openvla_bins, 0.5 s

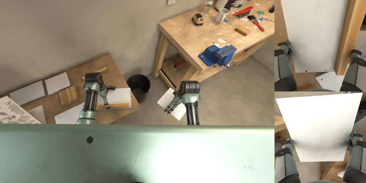R 244 75 750, 0 39 92, -68 68 -29, 126, tips 0 -81 142, 12 81 142, -12 81 143. L -197 48 812, 15 49 86, 5 86 -50, 126, tips 0 82 140, 12 -82 142, -12 -82 142. Base. Camera 830, 0 -42 -91

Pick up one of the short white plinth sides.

128 128 128 128 128 128 255 128 128 128 128 128 128 128 128 128 118 140 163 129 109 133 255 128 128 128 128 128 128 128 129 128 128 128 128
